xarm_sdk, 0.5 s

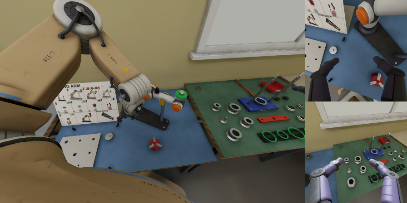R 530 -342 447, 85 15 -51, 17 -99 0, 66, tips 0 -42 146, 0 41 147. L 331 276 187, 19 33 -92, 74 -67 -8, 88, tips 0 52 146, 0 -52 147. Base. Head 24 47. Camera 91 31 663, 62 28 -73, 41 -91 0
right.set_servo_cartesian([529.5, -341.8, 447.1, -179.8, -59.2, 9.7])
right.set_gripper_position(446)
right.move_thumb(0.0, -41.7, 146.1)
right.move_index(0.0, 41.1, 146.8)
left.set_servo_cartesian([330.6, 275.6, 186.8, -174.8, -21.9, 46.0])
left.set_gripper_position(590)
left.move_thumb(0.0, 52.3, 146.0)
left.move_index(0.0, -51.9, 146.7)
base.move(0.0, 0.0, 0.0)
head.move(24.1, 46.9)

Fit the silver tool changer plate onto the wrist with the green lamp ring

right.set_servo_cartesian([529.6, -341.8, 447.1, -179.7, -59.2, 9.7])
right.set_gripper_position(448)
right.move_thumb(0.0, -42.3, 146.1)
right.move_index(0.0, 41.3, 146.8)
left.set_servo_cartesian([295.2, 328.2, 130.1, -175.2, -22.8, 68.3])
left.set_gripper_position(589)
left.move_thumb(0.0, 52.4, 146.0)
left.move_index(0.0, -52.3, 146.8)
